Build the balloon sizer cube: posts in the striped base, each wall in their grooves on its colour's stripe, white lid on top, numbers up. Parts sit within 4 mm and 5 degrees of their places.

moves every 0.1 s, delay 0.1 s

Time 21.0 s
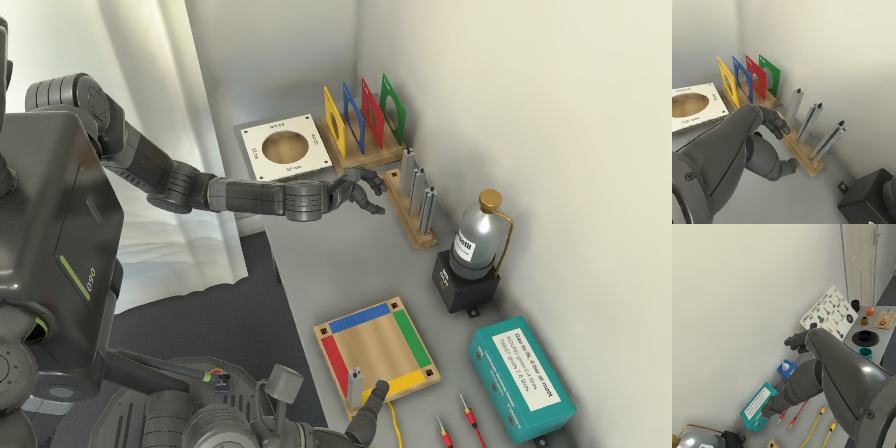C555 R525666298563548561570499429096t515488623i521606624m504606625r487607622l472604602e431674231 L523747449572569506507500400039t515481624i524426625m506426626r490460566l479461559e418736442

L512503545500482499500e522493499
L513504537500486499500e521493499
L513505528500489499500e519492499
L510506517e514494499
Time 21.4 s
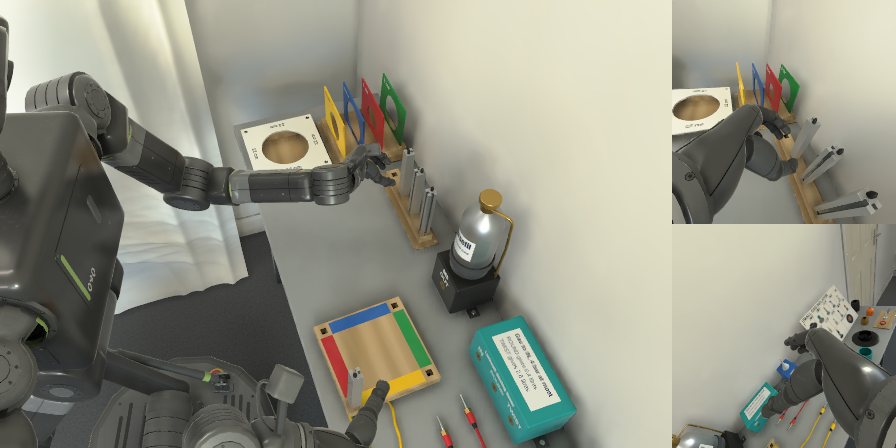C555 R525666298563548561570499429096t515488623i521606624m504606625r487607622l472604602e431674231 L528749467570568522530500405039t515481624i524426625m506426626r490460566l479461559e427732441

L507506509500497500500
hold
hold
hold
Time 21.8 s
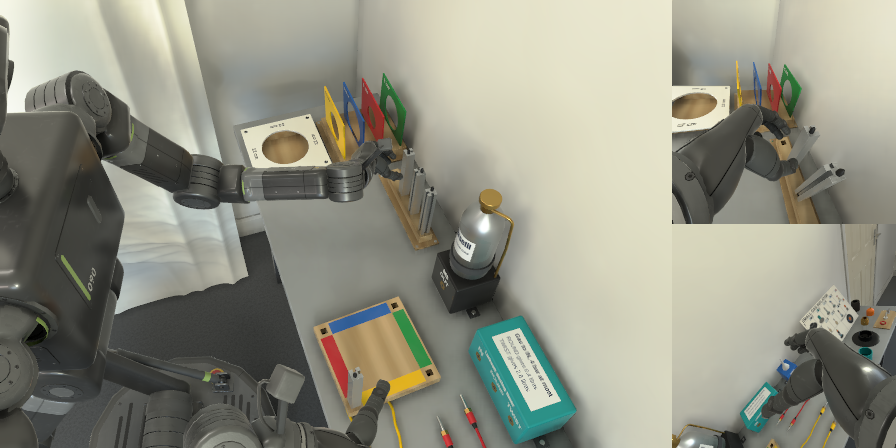C555 R525666299563548561570499429096t515488623i521606624m504606625r487607622l472604602e431674231 L531751471569568525534500406039t515481624i524426625m506426626r490460566l479461559e429732441

hold
L506506503t500497500i500503500m500503500
L513512505t500495500i500505500m500506500
L516515505t500495500i500505500
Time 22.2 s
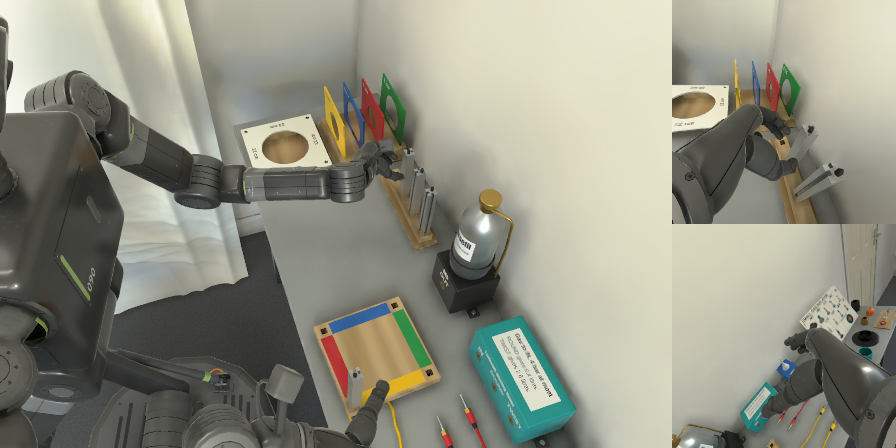C555 R525666298563548561570499429096t515488623i521606624m504606625r487607622l472604602e431674231 L533753471569568525534500406035t515478624i524429625m506429626r490460566l479461559e431731440

L513513505t500495500i500505500m500506500
L509509504t500496500i500505500m500506500
L506505503t500496500i500505500m500506500
Lt500495500i500506500m500506500
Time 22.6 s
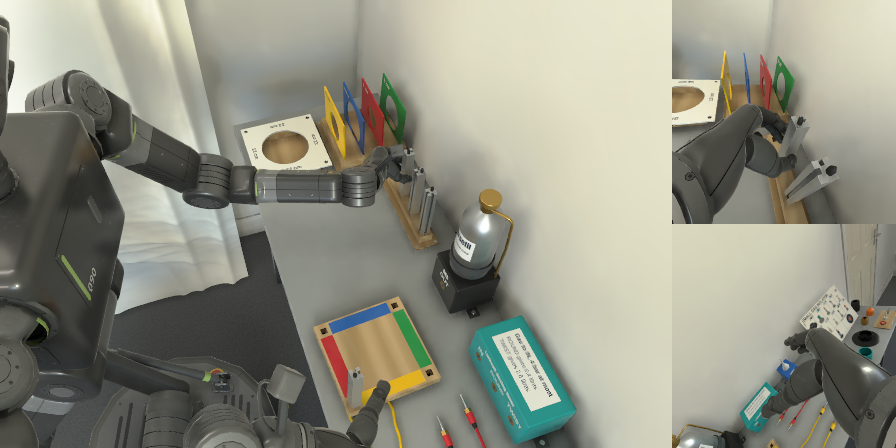C555 R525666298563548561570499429096t515488623i521606624m504606625r487607622l472604602e431674231 L538758473569568525534500406023t515473625i524435625m506436626r490460566l479461559e435729439

Lt500495500i500506500m500506500
Lt500495500i500506500m500503500
L499500501t500500499i499506500m500501499
Lt500493498i499502499m500504498
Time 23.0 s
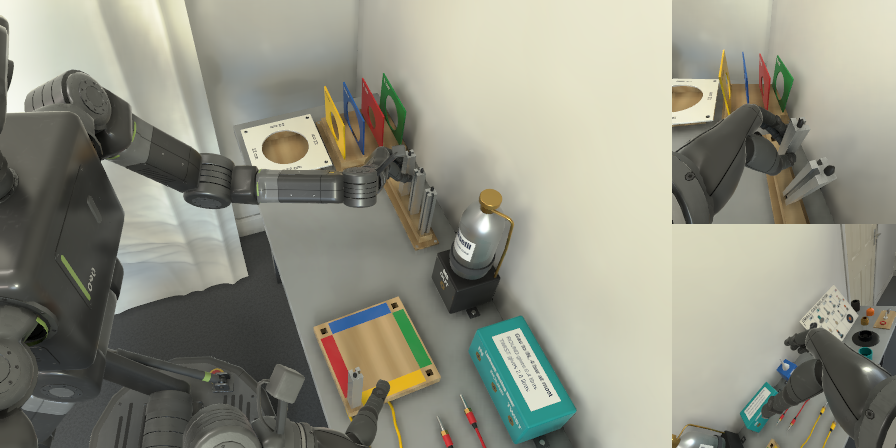C555 R525666298563548561570499429096t515488623i521606624m504606625r487607622l472604602e431674231 L538758473569568525534500406017t515472625i524440626m507439626r490460566l479461559e435729439

Lt501487496i499504498m499507497r500500497l500500498
Lt502482495i499505497m499508497
Li499506498r500500497l501500497
Lt501485496i499507498r500500497
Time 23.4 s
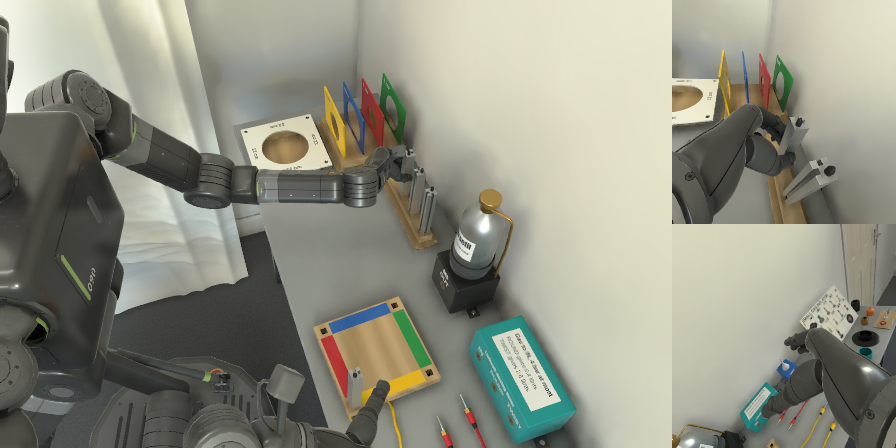C555 R525666299563548561570499429096t515488623i521606624m504606625r487607622l472604602e431674231 L538758473569568525534500406015t515470624i524440625m506440626r490460563l479461557e435729439

L499498500r500500497l501499498
L499492500r500500497l500500498
L499485500
L499479500500501500500r500499497l500500498
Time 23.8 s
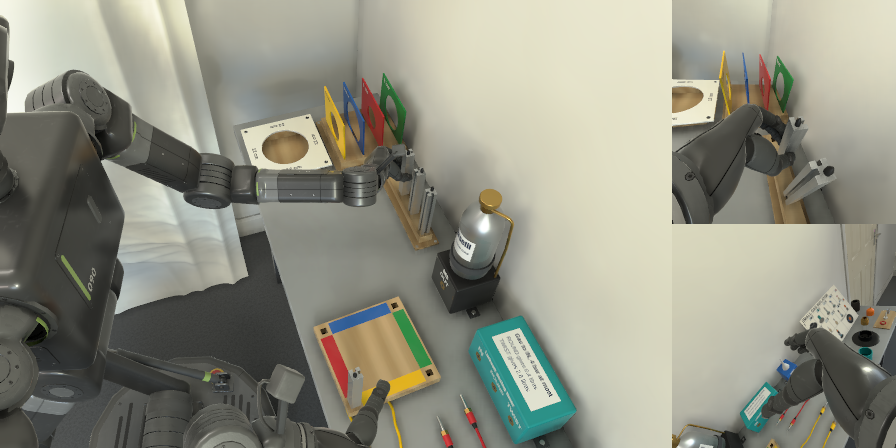C555 R525666299563548561570499429096t515488623i521606624m504606625r487607622l472604602e431674231 L538755473569568525534500406015t515470624i524440626m506439626r490460560l479460555e435729440

L496477498500502500500
L490478493500505500500
L483483487500508500500r500499498l500499498e479508511
L476489481500513499500
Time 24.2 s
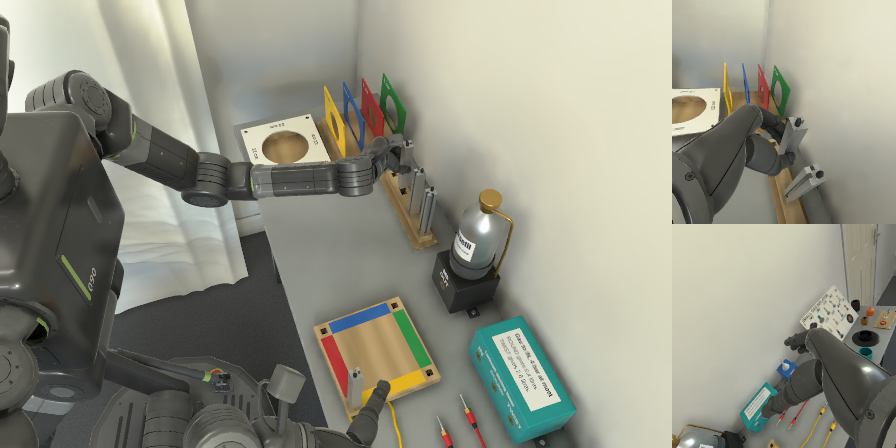C555 R525666298563548561570499429096t515488623i521606624m504606625r487607622l472604602e431674231 L535747470570568520528500404015t515470624i524440626m506439626r490459558l479460553e431730442

L470494476500516499500
L466497473500518500500r499499499l500499499
L465499471500519500500
L467499470500520500500e457502519
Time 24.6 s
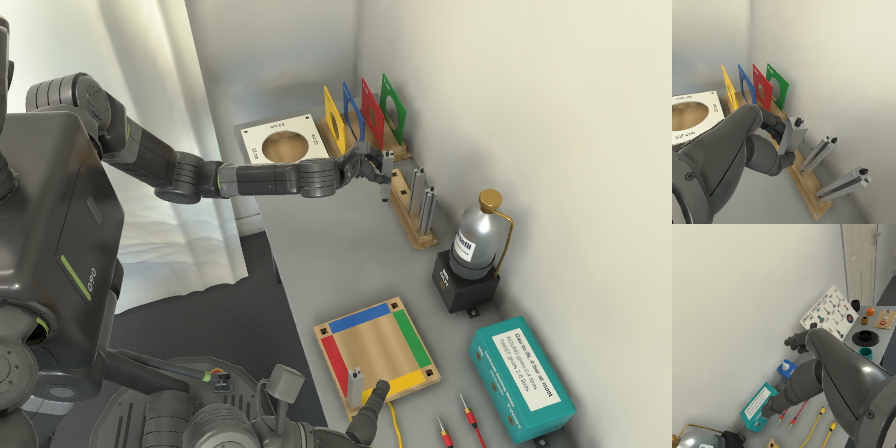C555 R525666299563548561570499429096t515488623i521606624m504606625r487607622l472604602e431674231 L522746458573568503503500400015t515470624i524440626m506440626r490458556l478458551e413735447

L470500469500520500500e461498520
L473500466500520500500e466496517
L475501463499520500500e470496515
L478499462499519500500e476495514
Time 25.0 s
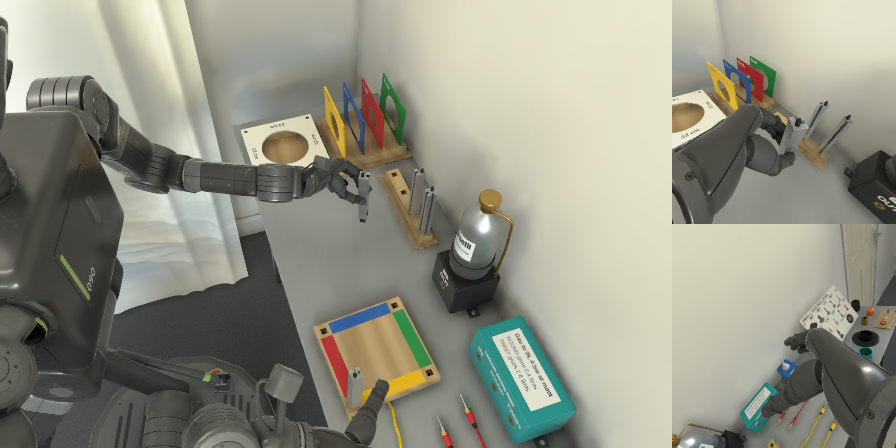C555 R525666299563548561570499429096t515488623i521606624m504606625r487607622l472604602e431674231 L510746443571568482475500403015t515470624i524440626m506440626r490458556l478458551e398734454

L479500462500519500500e480494513
L480499462500520500500e483493513
L480500461500520500500e485492512
L482500461499519500500e490492511
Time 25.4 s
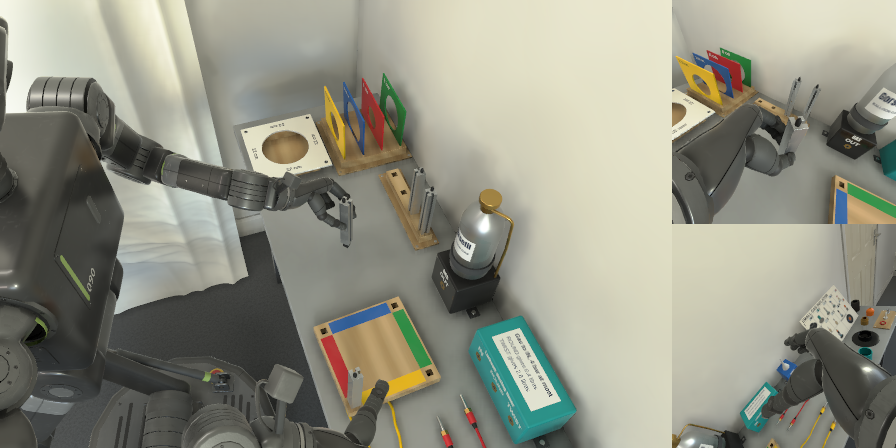C555 R525666298563548561570499429096t515488623i521606624m504606625r487607622l472604602e431674231 L502746426563568464450501414015t515470624i524440626m506440626r490458556l478458551e391731459

L484500460499519500500e495493510
L487500459500520500500e502495508
L490499457500520500500e507497507
L493499456500520500500e513498504
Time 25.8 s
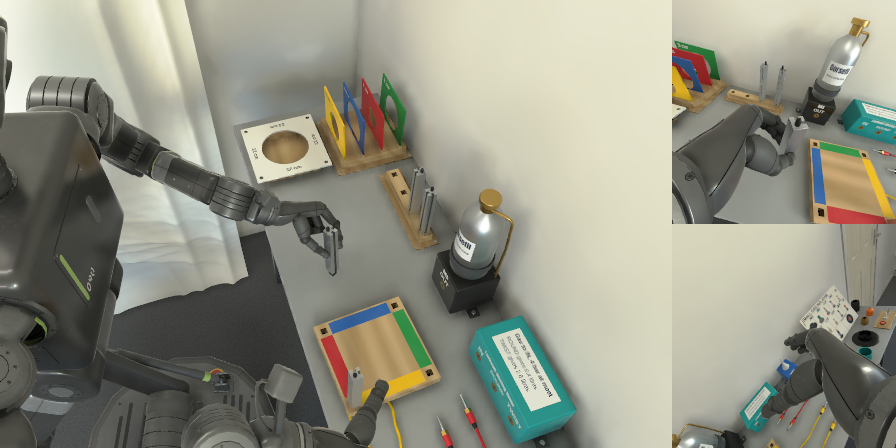C555 R525666299563548561570499429096t515488623i521606624m504606625r487607622l472604602e431674231 L496746407551568448428501431015t515470624i524440626m506440626r490458556l478458551e391729462

L495500457499519500500e517499502
L497501459499518500500
L497503462500517500500
L498505469500514500500
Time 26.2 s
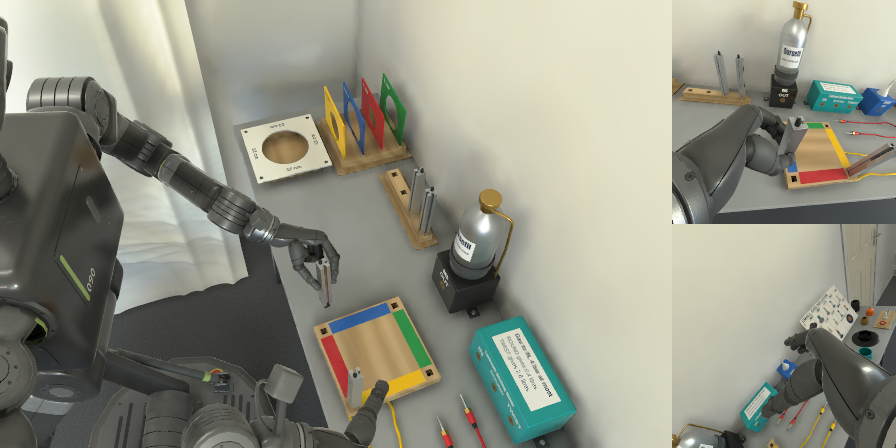C555 R525666298563548561570499429096t515488623i521606624m504606625r487607622l472604602e431674231 L494747389536568436413501451015t515470624i524440626m506440626r490458556l478458551e398730462

L498506477500511500500
L499507487500506500500
L500505495499503500500
L500504499i498508497r500499500
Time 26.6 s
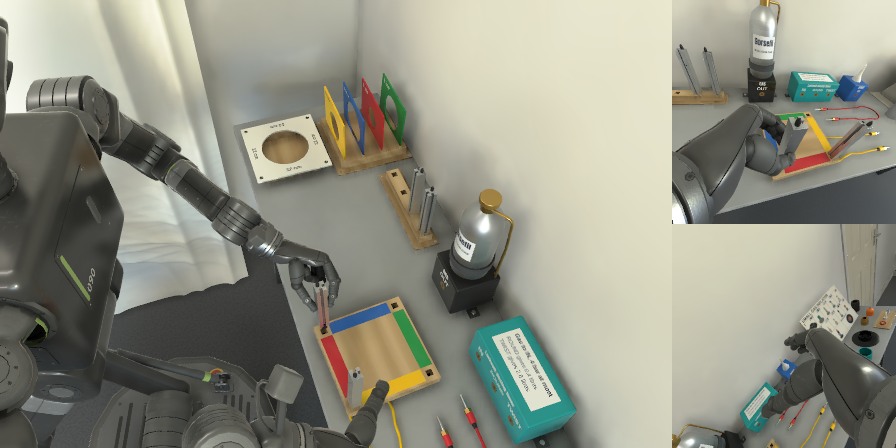C555 R525666298563548561570499429096t515488623i521606624m504606625r487607622l472604602e431674231 L493750382529568433408500461015t515470624i524440626m506440626r490458556l478458551e401730460

hold
hold
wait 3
L500499502
hold
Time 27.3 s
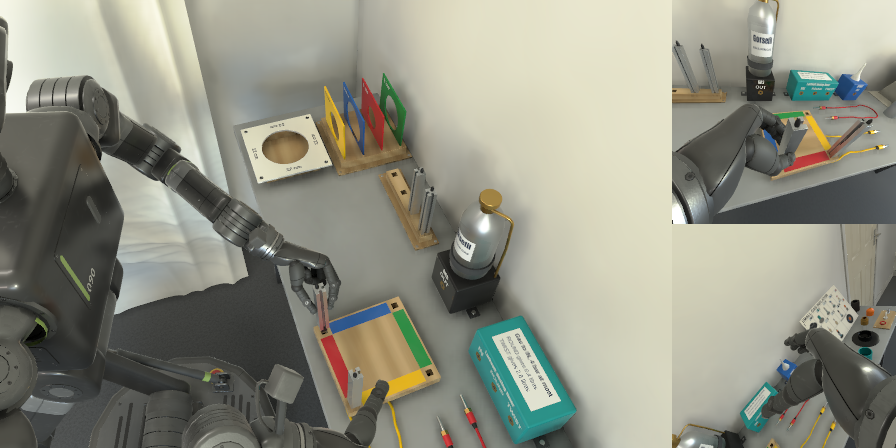C555 R525666298563548561570499429096t515488623i521606624m504606625r487607622l472604602e431674231 L493750382529568432408500461015t515470624i523440625m506440626r490457556l478458551e401730461

hold
hold
Ll501501501
hold
hold
Ll501501501
hold
Ll501501501
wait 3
L502502501501499502500
L503504501502499503500
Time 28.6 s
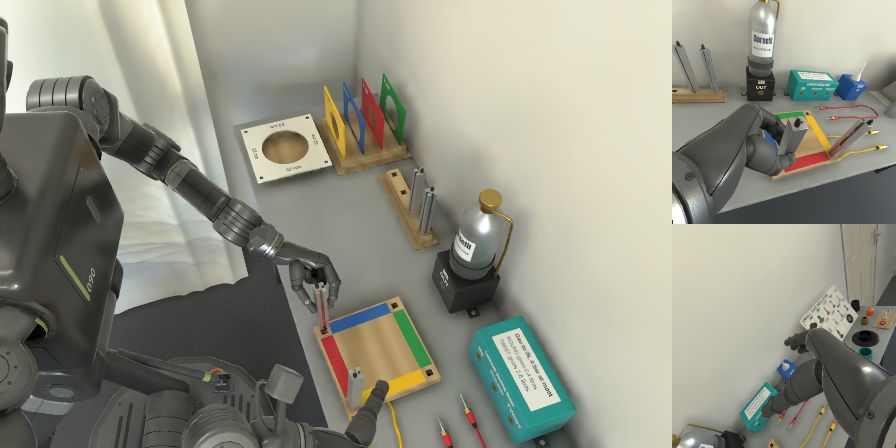C555 R525666298563548561570499429096t515488623i521606624m504606625r487607622l472604602e431674231 L493751383528568433408500461015t515470624i523440625m506440626r490457556l479460552e401730460

L503505500502499503500
L502506501
L500506501
L499506501
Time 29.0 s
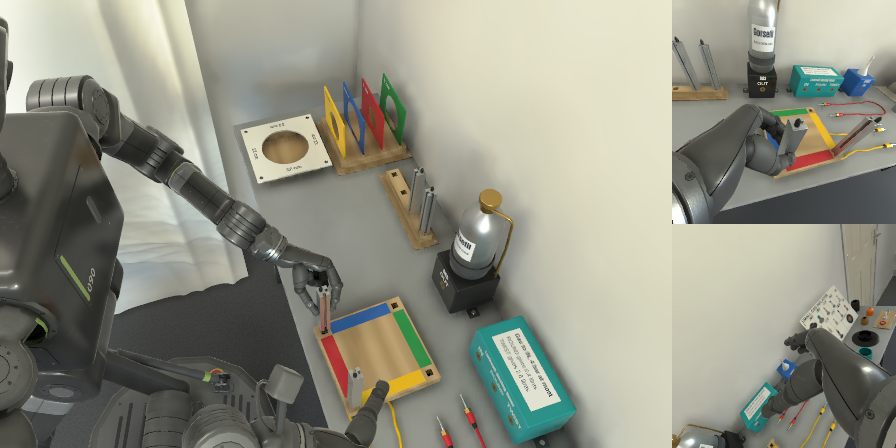C555 R525666298563548561570499429096t515488623i521606624m504606625r487607622l472604602e431674231 L494754383527570434408498460015t515470624i523440625m506440626r490457556l479460552e402731459

L500507501
L500510501
L500511501
L500509501e498500500
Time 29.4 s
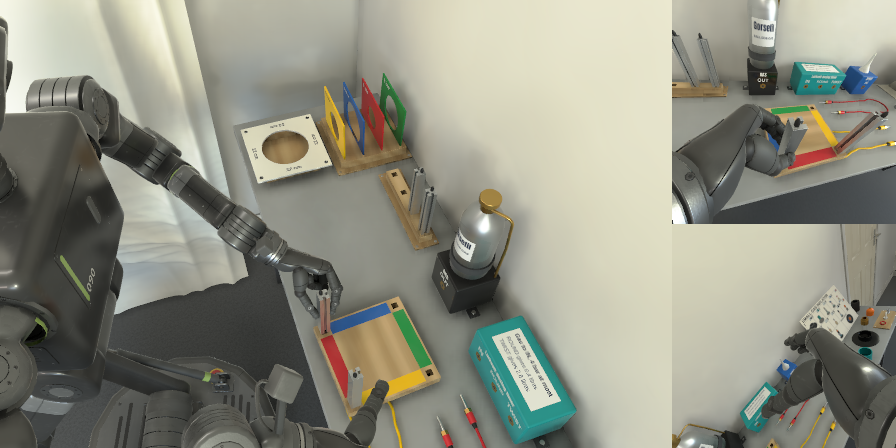C555 R525666298563548561570499429096t515488623i521606624m504606625r487607622l472604602e431674231 L494758383527570434408498460015t515470624i523440625m506440626r490457556l479460552e401732458

L500506501e500499501
hold
hold
hold
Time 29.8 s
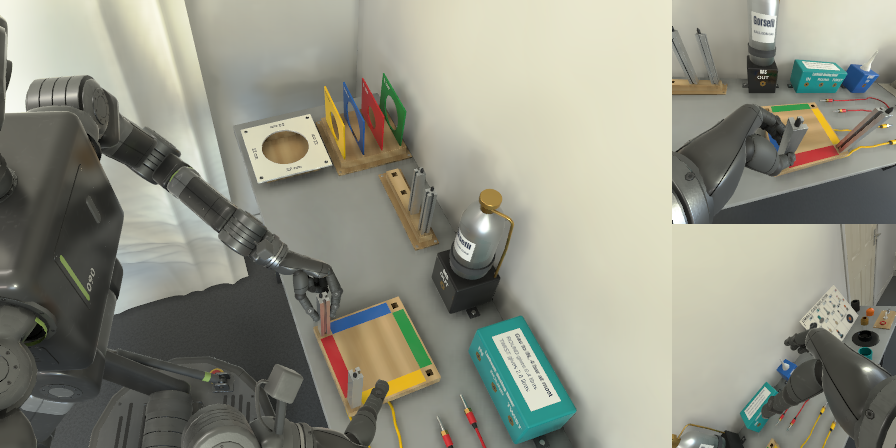C555 R525666298563548561570499429096t515488623i521606624m504606625r487607622l472604602e431674231 L494759383527570434408498460015t515470624i523440625m506440626r490457556l479460552e401731459

hold
L500500501t501492499i499504499m500504499l500501501
Lt499500500i500501500m500501500l500500501
L500499502t500501500i500499500m500499500l500499500
L499498502t500501500i500498500m500498500l500499500
L498496504t500502500i500498500m500497500
L497492507t500502500i500497500m500497500
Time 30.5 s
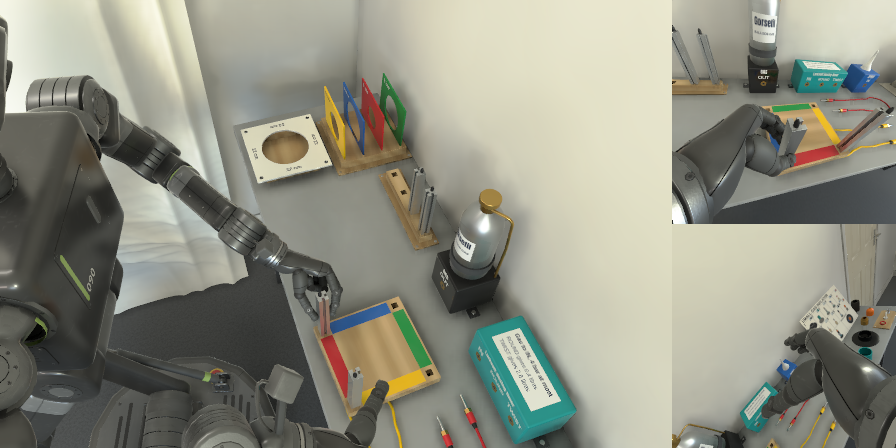C555 R525666298563548561570499429096t515488623i521606624m504606625r487607622l472604602e431674231 L494758383527570434408498460020t515473625i524438626m506437626r490457556l478460553e400731459

L496487513t500507500i500491500m500491500r500502503l501501502
L496484518t500508500i500489500m500489500r500501503l501501504
L498482526t500506500m500491499r500502507l501501503
L501483533m500496499
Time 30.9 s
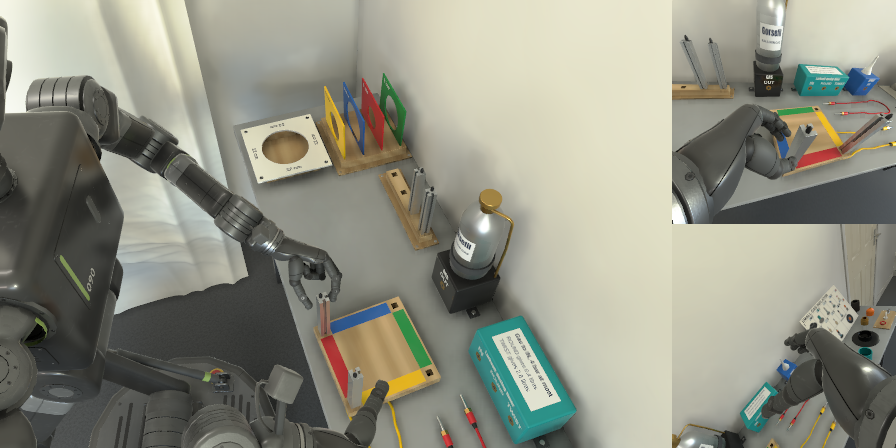C555 R525666298563548561570499429096t515488623i521606624m504606625r487607622l472604602e431674231 L492753390527570434409498460038t514480625i524428626m506427626r490458560l479461556e399726466

L506486540500501500500r500500504l500500502e501469536
L511491545r500500502e503464537
L516494551501501500500r500500502
L519496553501501500500l501500502
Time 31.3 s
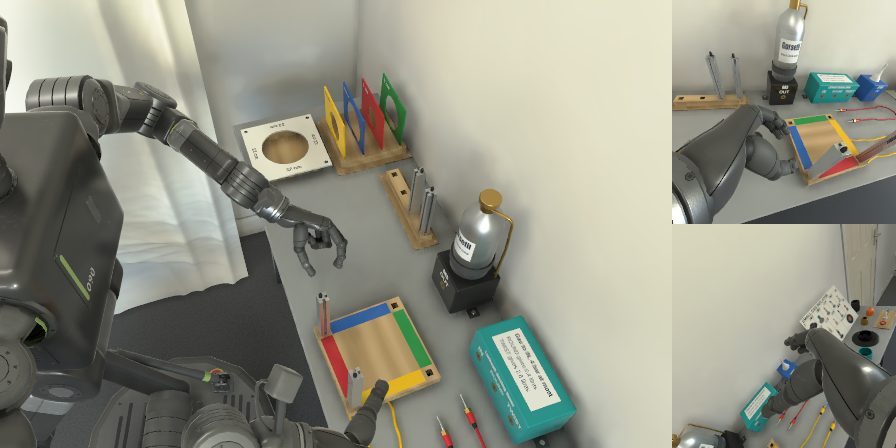C555 R525666299563548561570499429096t515488623i521606624m504606625r487607622l472604602e431674231 L496749408526571434408498461040t514481625i524427626m506426625r490459564l478461558e399713481

L520497554501502500500
L520497554501501500500r500501501
L521497553501501500500l500500501
L523497551501501500500
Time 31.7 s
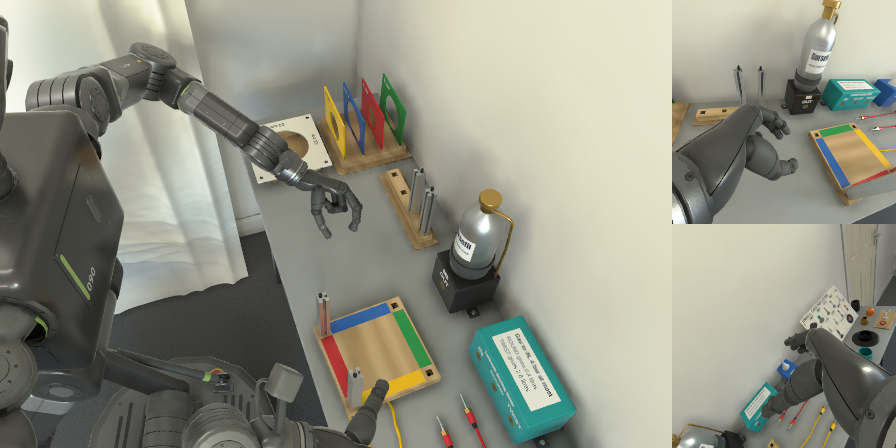C555 R525666299563548561570499429096t515488623i521606624m504606625r487607622l472604602e431674231 L503748430525572435407498463040t514481625i524426626m506426625r490460566l479461559e402697491

L525497550501501500500
L526497547501501500500
L527497545
L527497543502500500500e514497498
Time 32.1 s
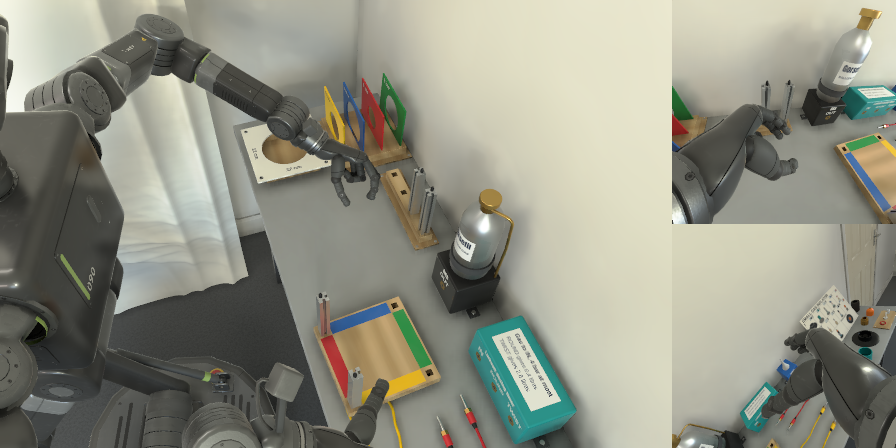C555 R525666299563548561570499429096t515488623i521606624m504606625r487607622l472604602e431674231 L514747450524572435407499464040t514481625i524426626m506426625r490460566l479461560e409686494

L529497539e514511493
L532497536501501500500
L537498531501502499500
L539500522
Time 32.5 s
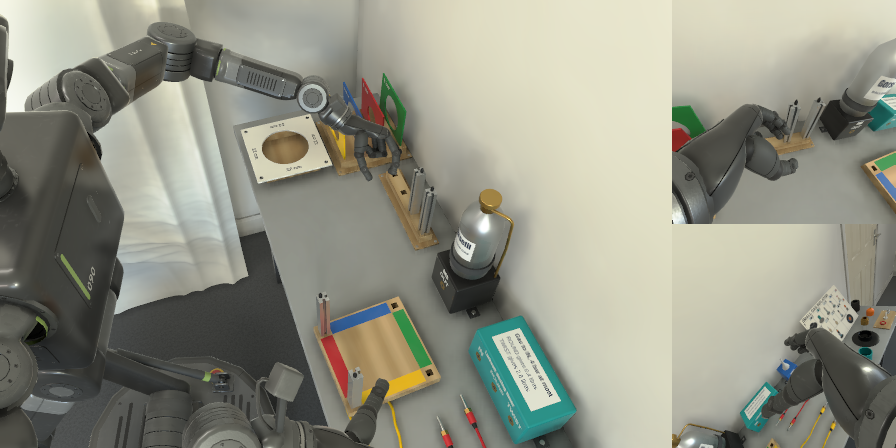C555 R525666299563548561570499429096t515488623i521606624m504606625r487607622l472604602e431674231 L527746466523573436406500465040t514481625i524426626m506426625r490460566l479461560e417692490

L537503512
L531505502502500500500
L523506497
L512506494
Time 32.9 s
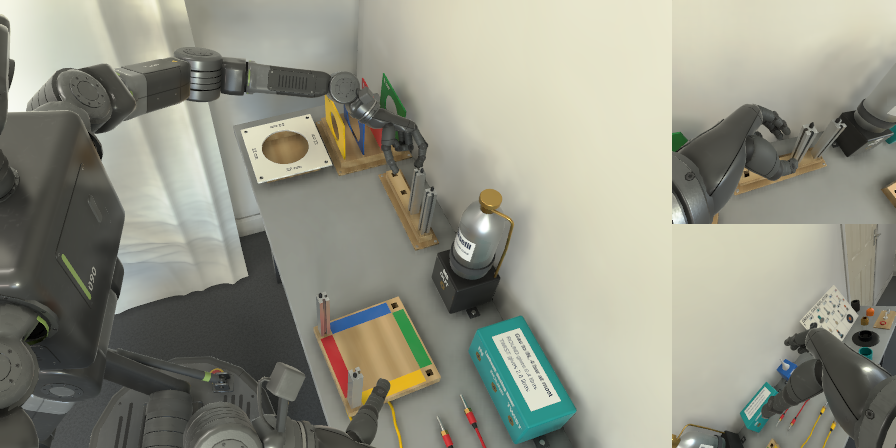C555 R525666299563548561570499429096t515488623i521606624m504606625r487607622l472604602e431674231 L540748468523574437406500466040t514481625i524426626m506426625r490460566l479461560e430698482

L504504496
L501501498
hold
hold
hold
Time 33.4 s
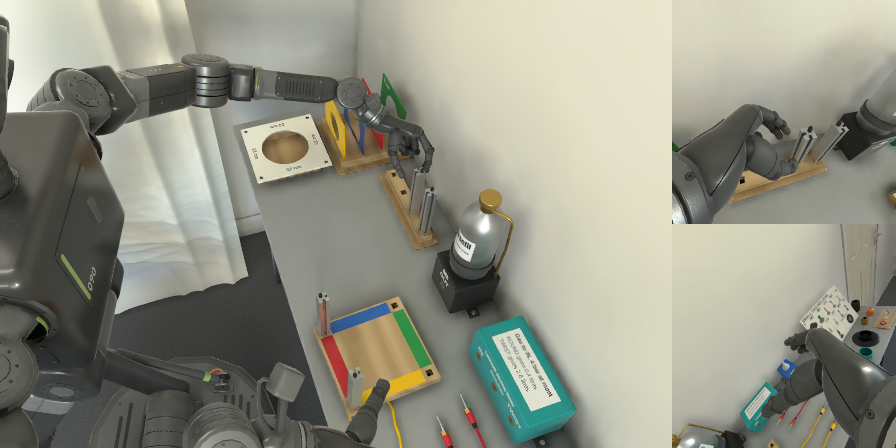C555 R525666299563548561570499429096t515488623i521606624m504606625r487607622l472604602e431674231 L542749467523574437406500466040t514481625i524426626m506426625r490460566l479461560e432699480

hold
hold
L498499499
hold
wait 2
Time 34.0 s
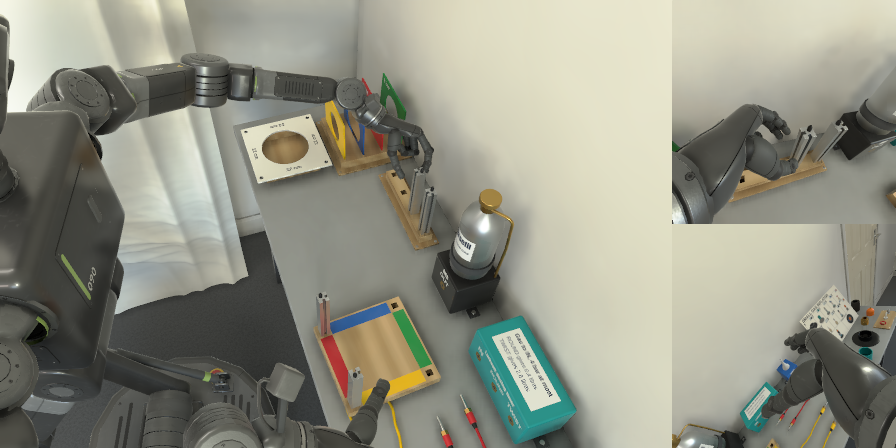C555 R525666299563548561570499429096t515488623i521606624m504606625r487607622l472604602e431674231 L541749467523574437406500466040t514481625i524426626m506426625r490460566l479461560e431699481

L501506493t501493500i500506500m500505500
L502513486
L503516484t500493500i500506500m500505500
L504513487t500494500i500506500m500505500
L503510490t500495500i500506500m500505500
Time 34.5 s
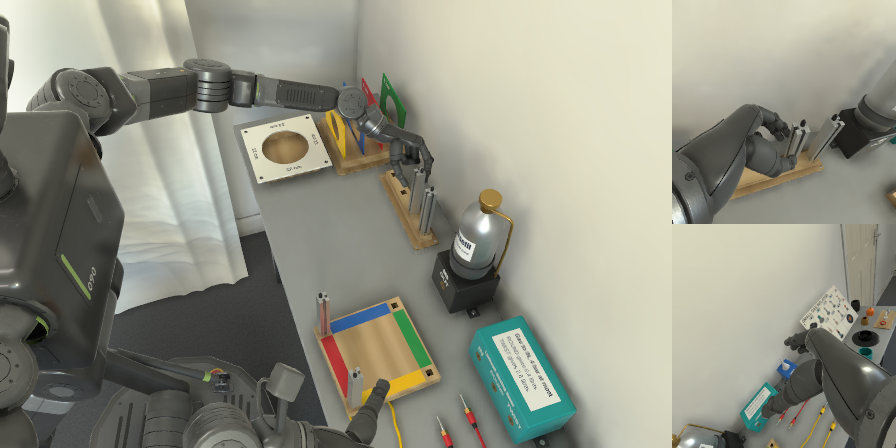C555 R525666299563548561570499429096t515488623i521606624m504606625r487607622l472604602e431674231 L543754462523574437406500466027t515474625i524433626m506431625r490460566l479461560e433702477

L501507493t500495500i500506500m500505500
Lt500494500i500506500m500505500
Lt500499500i500501500m500505500
Lm500502500
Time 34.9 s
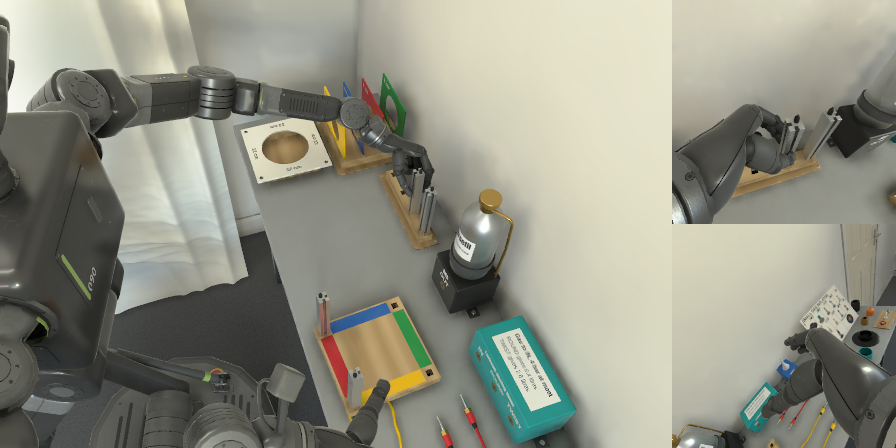C555 R525666299563548561570499429096t515488623i521606624m504606625r487607622l472604602e431674231 L543757460523574437406500466017t515470625i524438626m506437626r490460566l479461560e434703476

Lt500492498i499505499m500502499l500500499
Lt501486496i499508498m500503498r500500497l501500498
Lt501482494i499510497m500506497l501500497
Lr500500497
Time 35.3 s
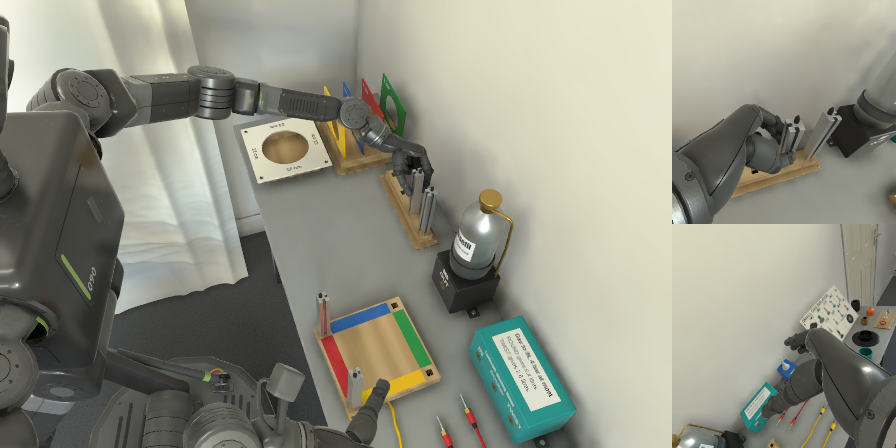C555 R525666299563548561570499429096t515488623i521606624m504606625r487607622l472604602e431674231 L543757460523574437406500466015t515468625i524439626m506437625r490460565l479461558e434703476

Li498510497m499507497r500500497l501500497
Lt502484495r500500497
L500498500r500500497l501499498
L500492500m500507497r500500497l500500498
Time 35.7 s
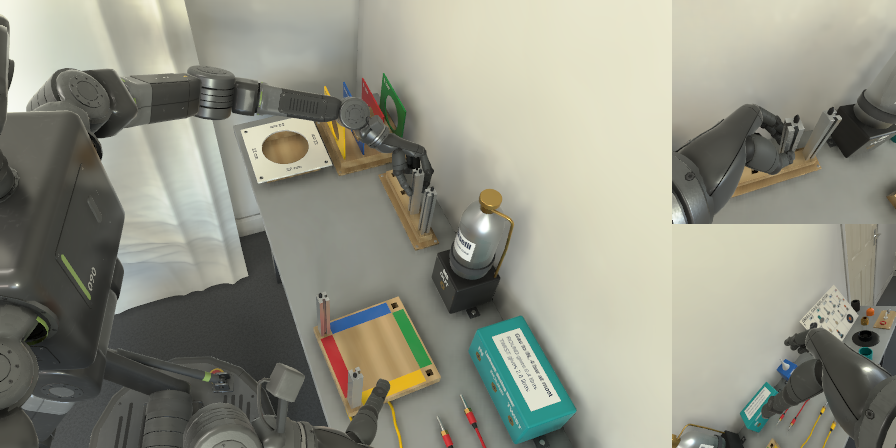C555 R525666299563548561570499429096t515488623i521606624m504606625r487607622l472604602e431674231 L543757460523574437406500466015t515468624i524439626m506438625r490460561l479461555e434703476

L499484500
L497476499r500499497l500500498e496485513
L495472496
L489470490
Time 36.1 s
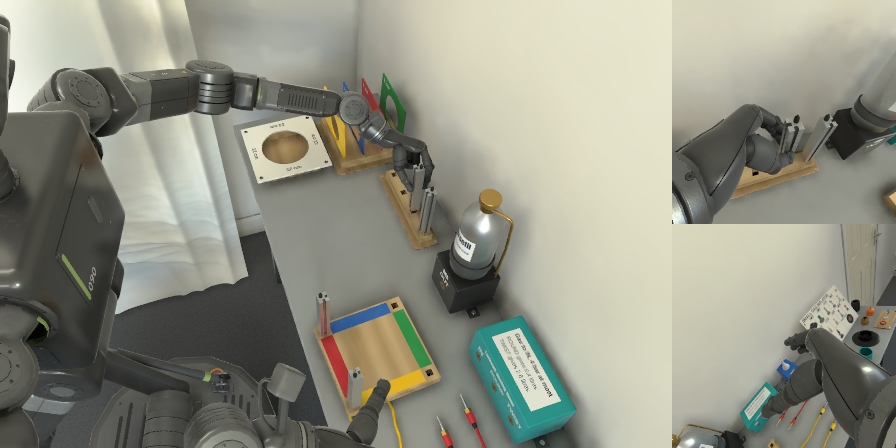C555 R525666299563548561570499429096t515488623i521606624m504606625r487607622l472604602e431674231 L543751460523574437406500466015t515468624i524439626m506438625r490460558l479461553e432698480

L483471482r500499499l500499499
L478475472
L478480463
L483487454499500500500t503484495r499499499l500499499
